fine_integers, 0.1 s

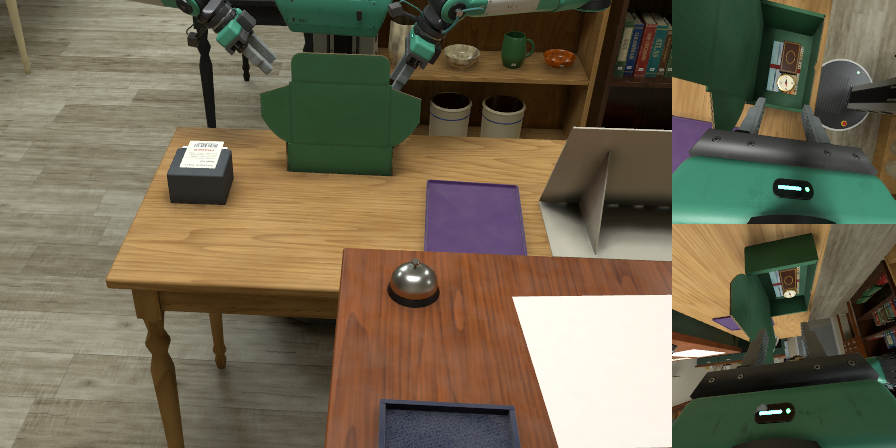R 513 -75 234, -6 70 -71, -99 -10 -1, 49. L 476 203 194, 5 -47 -88, -100 -9 0, 54. Base. Camera 2074 331 954, -80 -13 -58, -16 99 0
51333,-7539,23428,-18674,16800,7527,4853,47554,20267,19431,20425,-18654,5193,5392,0,0,0

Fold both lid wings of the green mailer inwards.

56019,-6913,23877,-18851,17279,7075,4853,47827,22770,21819,19347,-17662,6696,5092,-8,5,1
